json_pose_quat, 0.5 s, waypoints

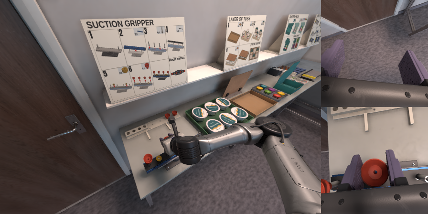R 484 -176 169, 72 8 -69, 12 -99 0, 38. L 293 457 370, 62 -4 -79, -34 -91 -22, 94. Base. Head -24 42. Camera 237 -34 636, 68 -30 -67, -41 -91 0
{"right": {"position": [0.484, -0.176, 0.169], "rotation": [0.022, -0.917, -0.053, -0.395], "gripper": 0.038}, "left": {"position": [0.293, 0.457, 0.370], "rotation": [0.047, -0.923, 0.201, -0.324], "gripper": 0.094}, "base": [0.000, 0.000, 0.000], "head": [-0.418, 0.729]}

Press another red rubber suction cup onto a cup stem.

{"right": {"position": [0.457, -0.168, 0.159], "rotation": [0.024, -0.917, -0.058, -0.393], "gripper": 0.027}, "left": {"position": [0.294, 0.457, 0.370]}, "head": [-0.416, 0.730]}
